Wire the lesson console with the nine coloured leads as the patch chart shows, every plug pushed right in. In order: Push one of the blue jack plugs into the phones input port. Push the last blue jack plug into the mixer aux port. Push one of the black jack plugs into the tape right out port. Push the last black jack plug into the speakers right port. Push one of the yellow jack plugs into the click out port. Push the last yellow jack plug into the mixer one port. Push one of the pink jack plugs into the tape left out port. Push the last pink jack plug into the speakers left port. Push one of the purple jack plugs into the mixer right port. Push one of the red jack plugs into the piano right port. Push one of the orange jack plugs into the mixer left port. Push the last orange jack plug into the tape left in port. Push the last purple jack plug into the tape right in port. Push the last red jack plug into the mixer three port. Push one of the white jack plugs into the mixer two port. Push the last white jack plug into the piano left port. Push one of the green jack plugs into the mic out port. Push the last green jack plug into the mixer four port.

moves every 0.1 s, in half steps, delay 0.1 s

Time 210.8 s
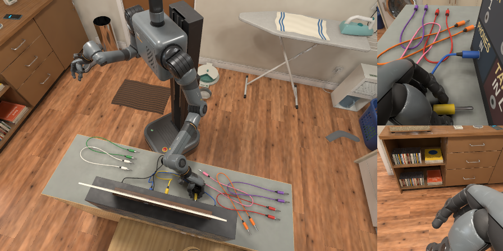C558 R340729469479583448420515558011t517527624i525565625m506544575r487540567e419732542 L517770312494583445402485488010t517472623i525435625m506456575r487460566e520730421

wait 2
L501502506t500498500i500502500
L502504511t501494499i500506499m500500498r500500499
L501506510t500498500i500502500m500501500r500500501
L500506504t500495499i499505499m500500499r500500499
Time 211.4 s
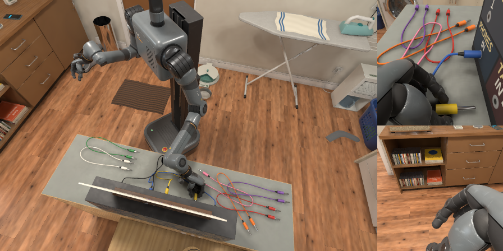C558 R340729469479583448420515558011t517527624i525565625m506544575r487540567e419732542 L518770313494583445402485488005t517469623i525439625m506456574r487460566e520730422

Lt500502500i500498500m500500501r500500501
hold
Lt500501500i500500501
L500504500t500496499i500504499m500500499r500500499
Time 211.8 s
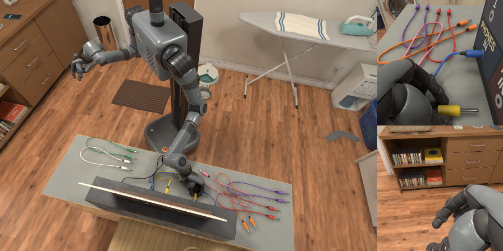C558 R340729469479583448420515558011t517527624i525565625m506544575r487540567e419732542 L518770313494583445402485488006t517469623i525439624m506456575r487460567e520730422

Lt500491498i499508497m500500497r500500497
Lt500491498i499509497
Lt501492498m500500497r500500497
Lm500500497r500500497
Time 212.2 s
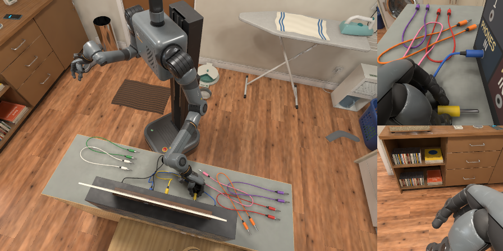C558 R340729469479583448420515558011t517527624i525565625m506544575r487540567e419732542 L518770313494583444402485488002t517467623i525442624m506456572r487460564e520730422

Lt501492498m500500497r500500497
Lm500500497r500500497
L500504500500500500500t501491498m500500497r500500497
Lt501490497i499509497m500500497
